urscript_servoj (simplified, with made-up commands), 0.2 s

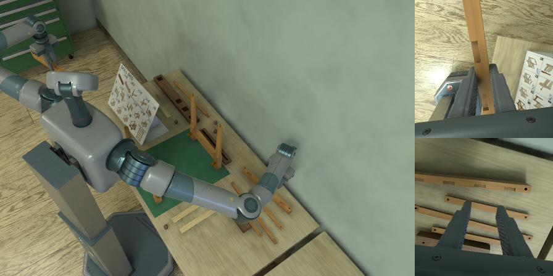R joints 45 57 -45 75 -114 88 20, 602 -566 944, 0 -1 -100, -19 -98 1, 42. L joints 70 110 -71 110 -84 87 -87, 301 681 1172, 0 0 -100, 100 4 0, 20. Torso joints 874. Base. Camera -289 -832 2448, 47 37 -80, 64 -77 2
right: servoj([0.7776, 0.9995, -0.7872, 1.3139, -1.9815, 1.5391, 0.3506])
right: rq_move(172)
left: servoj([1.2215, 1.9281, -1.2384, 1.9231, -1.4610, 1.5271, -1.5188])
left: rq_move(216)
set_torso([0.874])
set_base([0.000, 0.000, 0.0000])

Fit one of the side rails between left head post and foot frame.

right: servoj([0.7625, 0.9745, -0.7737, 1.3124, -2.0050, 1.5414, 0.5714])
left: servoj([1.2289, 1.8703, -1.0985, 2.0528, -1.4197, 1.6475, -1.4508])
left: rq_move(253)
set_base([0.000, 0.000, 0.0004])
